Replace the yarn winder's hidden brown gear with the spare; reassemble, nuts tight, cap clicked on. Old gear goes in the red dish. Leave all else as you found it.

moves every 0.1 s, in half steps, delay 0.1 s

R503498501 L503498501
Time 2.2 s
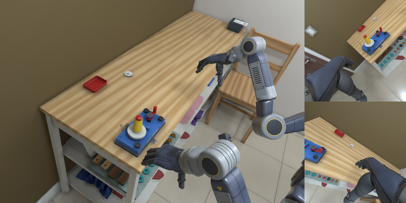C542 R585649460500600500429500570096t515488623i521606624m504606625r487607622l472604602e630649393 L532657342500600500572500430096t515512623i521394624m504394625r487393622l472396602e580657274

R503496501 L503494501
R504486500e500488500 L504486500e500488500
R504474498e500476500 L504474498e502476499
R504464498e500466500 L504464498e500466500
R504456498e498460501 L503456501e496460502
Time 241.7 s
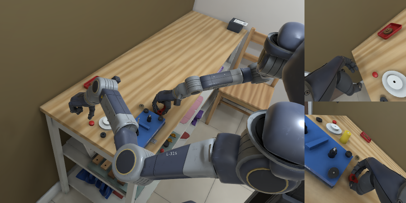C542 R539701454499600500411499545019t516528624i524563625m506560625r490540563l479539557e639633459 L457683418500600500585500447039t515480624i524427625m506426625r490460566l478461559e508632330

R475424456500498500500i499492498r500500497l501501498
R465428439500496500500t501515496r500500497l500500498e444504517
R457440429500496500500t501516496l500500498
R455464426500496500500m499491496r500501498l500500498
R462488436t501517495r500501498l500501498
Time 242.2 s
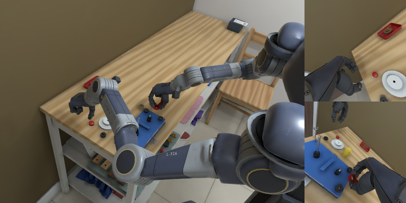C542 R530683440499600500410499543018t516528624i524563625m507560625r490540559l479539553e624636462 L457683417500600500585500447039t515480624i524427625m506426625r490460566l478461559e508632330

R477512462500498500500
R493524483i498491498r499501499l500501499
R500516496t501518495m500491496l500501499
Ri498491497r500502499
Rt501519494l500501499
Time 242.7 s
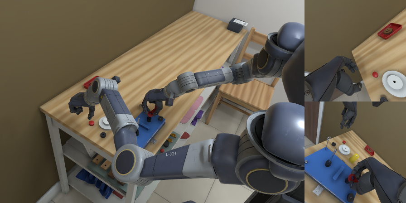C542 R525686433500600500409500542018t516529624i524563626m506560625r490541557l478541551e619639459 L457682417500600500585500447039t515480624i524427625m506426625r490460566l478461559e508632329

Rm499490495
R502500499500498500500i499490497
R501504502499492498500t501520494r499501500
R500506504498488496500
R497508503498488494500e490480517
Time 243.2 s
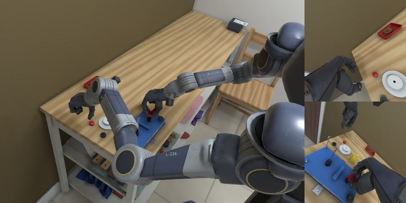C542 R525687433501600499407501538017t516529624i524563625m505559625r490543556l478542550e620637461 L457683417500600500585500447039t515480624i524427625m506426625r490460566l478461559e508632329

R497508503494492492500
R496508502493498490500
R494510502493500490500
R496508500494500492500
R498506501495500493500
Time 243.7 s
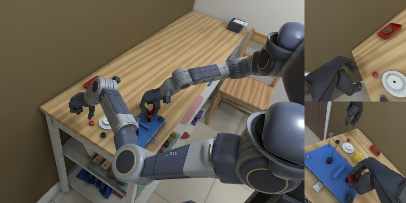C542 R524689434509599494406511533017t516529624i524563625m505559625r490543556l478542550e615635463 L457683417500600500585500447039t515480624i524427625m506426625r490460566l478461559e508632329

R502504499498500494500
R507502495
R509502492
R508500488
R509500490
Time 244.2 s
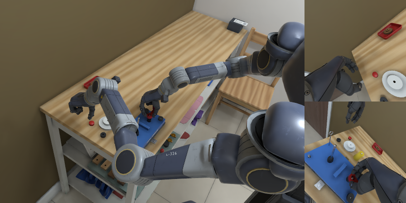C542 R525690434512599492407514533017t515529624i524563625m505559624r490543556l478542550e615635463 L457683417500600500585500447039t515480624i524427625m506426625r490460566l478461559e508632329

R510500493502500504500
R512500497502500506500
R508500494506500508500t501517494i498488496
R507500491507500510500
R508500492507500512500
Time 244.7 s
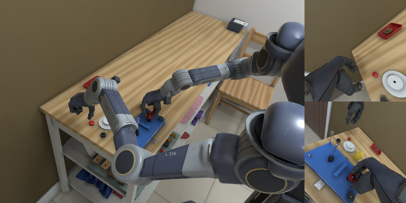C542 R525690434507600496406507534017t516531624i524564626m505560625r490543556l478542550e619636462 L456683417500600500585500447039t515480624i524427625m506426625r490460566l478461559e508632329

R511500495508498514500
R508502494507498512500
R504502494507500510500
R500504496503500503500
R497504499498500496500
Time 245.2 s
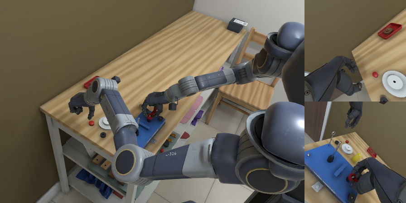C542 R526691433496600503406495533017t516530624i524564625m505560625r490543556l478542550e624639459 L457683417500600500585500447039t515480624i524427625m506426625r490460566l478461559e508632329

R496506502496500495500
R496506502496500495500
hold
hold
Rt500515496i498491497m500493497
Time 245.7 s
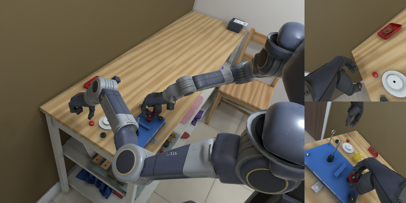C542 R525692434499600500406499533017t516529624i524563625m505559624r490543556l478542550e622638460 L457683417500600500585500447039t515480624i524427625m506426625r490460566l478461559e508632330

Rt500506499i499497499m500497499
Rt500499500i500501500m500501500
R501500497t500498500i500502500m500502500
Rt500498500i500503500m500503500e493496505
Rt500497500i500504500m500504500
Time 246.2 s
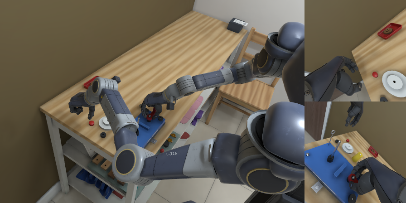C542 R525692434499600500406499534022t515526624i524565625m505561625r490543556l478542550e622638460 L457683417500600500585500447039t515480624i524427625m506426625r490460566l478461559e508632329

Rt500490500i500510500m500514500r500500503l500499501
Rt500491500i500509500m501513500r500498506l501498505
Rt500495500r500499504l500498504
Rt500499500r500498506l501499506
R502496499
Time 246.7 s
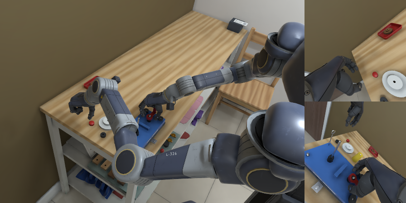C542 R525692434499600500406499534043t515518624i524575625m506575625r490542561l478540555e621638460 L457683417500600500585500447039t515480624i524427625m506426625r490460566l478461559e508632329

R501480502l501500504
R499458507500498500500r500500502
R493440520
R491432534500496500500r500500501
R484454555500492500500
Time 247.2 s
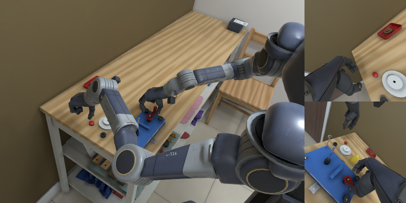C542 R524682437499600500405499532043t515518624i524575625m506575625r490541566l479539559e621632465 L457683417500600500585500447039t515480624i524427625m506426625r490460566l478461559e508632329

R479486574500488500500
R479522574500488500500e498466520
R482552564500492500500
R485568552500494500500
R489570541500494500500
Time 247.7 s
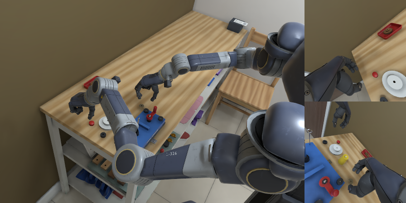C542 R519686456500600500403500523043t515518624i524575625m506575625r490541566l479539559e620626469 L457683418500600500585500447039t515480624i524427625m506426625r490460566l478461559e508632329

R493562529
R496550517500498500500
R499528507
hold
R501498497503500501500
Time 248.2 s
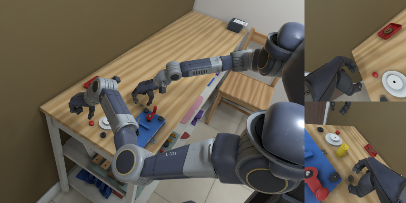C542 R517700463501600499402501521043t515518624i524575625m506575625r490541566l479539559e618628468 L457683418500600500585500447039t515480624i524427625m506426625r490460566l478461559e508632329

hold
hold
R501510497500500500500t500501500i500499500m500499500e492498501
R501522497t500506500i499498500m500498500
R500522500t500501500i500499500m500499500
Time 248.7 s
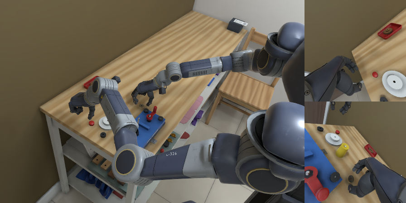C542 R517701462500600500402500521042t515518624i524575625m506575625r490541566l479539559e618629467 L457682417500600500585500447039t515480624i524427625m506426625r490460566l478461559e508632329

R499518498t500507499i500496500m500497500r500500499
R500510496t500498500i500501500m500500501r500499500
Ri500501500
hold
hold
